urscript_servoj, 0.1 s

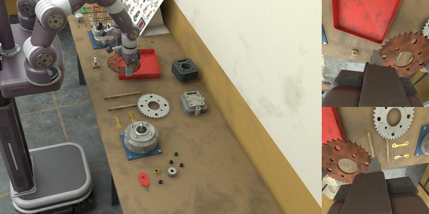R joints -10 22 28 99 -2 32 11, 428 -128 156, -1 -2 -100, 1 -100 2, 0. L joints -23 25 27 93 -3 35 25, 428 40 156, 0 3 -100, 0 -100 -3, 0. Torso joints 798. Base. Camera 61 -1376 1199, 29 66 -69, 94 -32 9
servoj([-0.1792, 0.3855, 0.4861, 1.7263, -0.0328, 0.5501, 0.1998]) # right
rq_move(255) # right
servoj([-0.3961, 0.4383, 0.4794, 1.6243, -0.0470, 0.6084, 0.4338]) # left
rq_move(255) # left
set_torso([0.798])
set_base([0.000, 0.000, 0.0000])

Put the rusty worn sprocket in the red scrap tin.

servoj([-0.1818, 0.3821, 0.4842, 1.7263, 0.0083, 0.5458, 0.1680]) # right
servoj([-0.3989, 0.4339, 0.4773, 1.6232, -0.0127, 0.5989, 0.4092]) # left
